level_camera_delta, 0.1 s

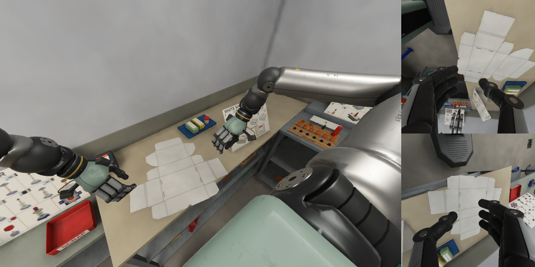R 98 433 394, -41 89 -19, -76 -45 -46, 40, tips 0 -30 145, 23 28 146, 0 28 146, -23 28 146. L -258 433 225, 41 89 19, -50 5 87, 40, tips 0 30 145, 23 -28 146, 0 -28 146, -23 -28 146. Base. Head -36 42. Camera 723, 0 67 74, 100 0 0

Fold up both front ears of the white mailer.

R500499499500500500501i500500500m500500500r500500500 L500500499500500500501t500501500i500499501m500499501r500499501 B507468490
